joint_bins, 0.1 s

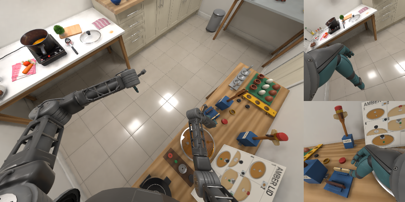R joints 5 4 -7 82 -50 -96 158, 469 -406 83, 49 -51 -71, -72 -69 0, 22, tips 15 28 124, 24 65 125, 6 65 125, -10 40 66. L joints 54 40 -66 104 33 -104 113, 552 206 258, 3 -13 -99, -52 -85 10, 96, tips 15 12 123, 21 -106 124, 4 -106 125, -13 -107 122. Torso joints 493. Base. Camera 218 10 853, 39 6 -92, 16 -99 0

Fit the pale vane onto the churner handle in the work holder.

129 128 128 125 128 130 129 58 128 128 128 128 128 128 128 128 128 128 128 128 128 128 128 128 128 128 128 255 128 128 128 128 128 128 128 128 128 128 128 128 128 128 128 128
